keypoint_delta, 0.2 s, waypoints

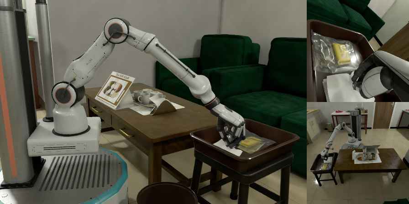R 341 503 1123, 3 100 0, 98 -3 -21, 0, tips 22 61 174, 33 76 177, 9 75 176, -15 61 79, -31 60 72. Base. Camera 490, 0 27 96, 100 -1 0

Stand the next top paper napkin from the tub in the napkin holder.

R500486500499500501499500501t499495503i501500501m500500502r500496512l501496511 B500500500
